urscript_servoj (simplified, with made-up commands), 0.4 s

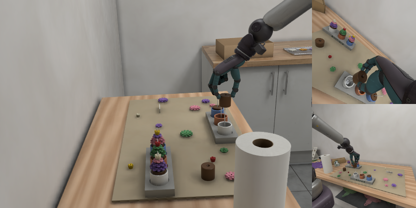R joints -66 15 -70 124 53 20 -48, 477 35 176, 0 0 -100, 100 7 0, 34, tips 15 22 124, 24 70 125, 6 70 125, -10 43 56, -22 42 50. Torso joints 719. Base. Camera 623 1150 575, 8 -93 -36, -100 -6 -5
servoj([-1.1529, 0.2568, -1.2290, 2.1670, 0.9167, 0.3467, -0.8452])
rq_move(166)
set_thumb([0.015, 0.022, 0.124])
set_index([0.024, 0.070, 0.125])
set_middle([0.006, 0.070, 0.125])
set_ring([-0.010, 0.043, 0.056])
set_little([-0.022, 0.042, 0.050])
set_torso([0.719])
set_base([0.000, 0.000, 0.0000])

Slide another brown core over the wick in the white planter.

servoj([-0.9946, 0.2721, -1.0560, 2.1903, 1.0625, 0.2944, -0.9899])
rq_move(207)
set_thumb([0.015, 0.031, 0.122])
set_index([0.023, 0.065, 0.124])
set_middle([0.006, 0.065, 0.123])
set_little([-0.021, 0.042, 0.051])
